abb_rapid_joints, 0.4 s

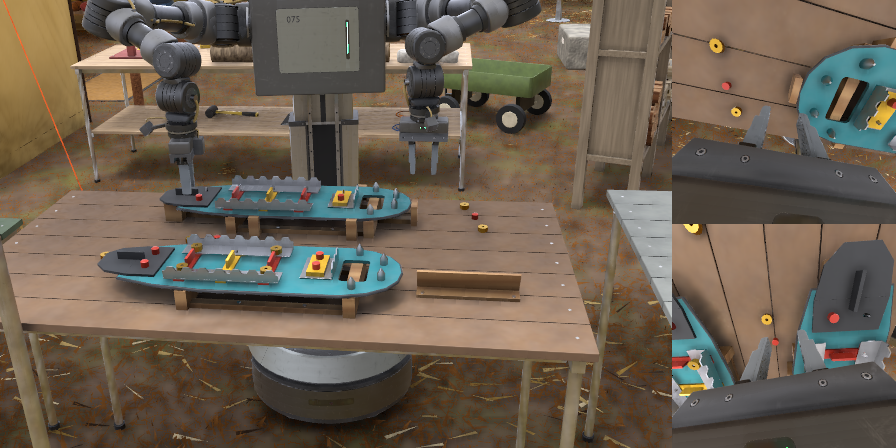R joints 108 37 -121 104 -67 9 -117, 517 -301 128, 0 0 -100, -100 -3 0, 38. L joints 107 35 -117 119 -68 4 -17, 461 246 132, 0 0 -100, -15 -99 0, 38. Torso joints 730. Base. Camera 2114 61 734, -91 -1 -41, 0 100 -3
T_ROB_R: MoveAbsJ [107.9,37.4,-121.4,104.2,-67.2,8.8,-117.0], vmax, fine, tool0;
T_ROB_R: g_MoveTo 38.0;
T_ROB_L: MoveAbsJ [107.5,34.7,-117.1,118.8,-68.4,4.5,-17.2], vmax, fine, tool0;
T_ROB_L: g_MoveTo 38.0;
Set_torso [730.0];
Set_base [0.0,0.0,0.0];

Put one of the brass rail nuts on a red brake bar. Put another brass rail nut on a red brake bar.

T_ROB_R: MoveAbsJ [101.7,33.3,-123.4,92.1,-62.8,8.7,-123.6], vmax, fine, tool0;
T_ROB_L: MoveAbsJ [108.9,51.2,-121.4,127.6,-69.9,-0.4,-25.6], vmax, fine, tool0;
Set_base [0.3,0.0,0.0];
